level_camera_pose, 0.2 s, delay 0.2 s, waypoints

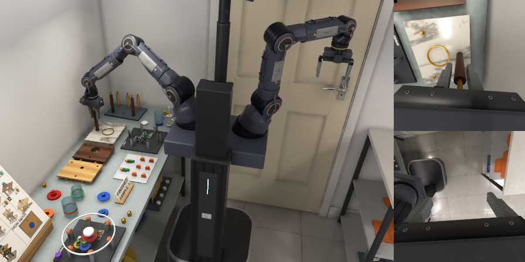R 607 655 1429, 0 100 0, 97 0 -22, 110. L -550 1040 1680, 0 100 0, -93 0 38, 29. Base. Camera 1165, 1 56 83, 100 -2 0
R652664607500600500597500478110 L363760670500600500407500538029 B500500500

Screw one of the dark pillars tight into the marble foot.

L363760670500600500408500538000 B500500499
